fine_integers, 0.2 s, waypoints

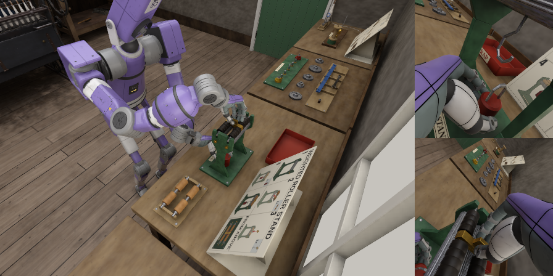R 584 110 256, 29 13 -95, -18 98 8, 8, tips 15 35 124, 21 57 126, 4 59 125, -12 58 122. L 588 87 53, 85 -2 -53, -3 -100 0, 37, tips 15 -20 125, 21 -71 125, 3 -71 125, -13 -65 121. Base. Camera 955 -413 835, -47 49 -73, 70 72 3
58396,11019,25634,-2367,28207,1468,800,1506,3519,12430,2098,5742,12564,410,5895,12498,-1245,5754,12185,58758,8661,5251,27362,-366,15222,3658,1508,-1951,12459,2074,-7087,12537,350,-7131,12536,-1265,-6482,12129,0,0,0

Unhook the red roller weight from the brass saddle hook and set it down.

58411,11009,25627,-2367,28207,1467,81,1502,3795,12429,2099,5395,12519,410,5495,12499,-1246,5148,12186,58764,8669,5252,27360,-370,15223,5160,1513,-1339,12460,2074,-7922,12535,349,-7981,12534,-1266,-7766,12130,2,4,-1
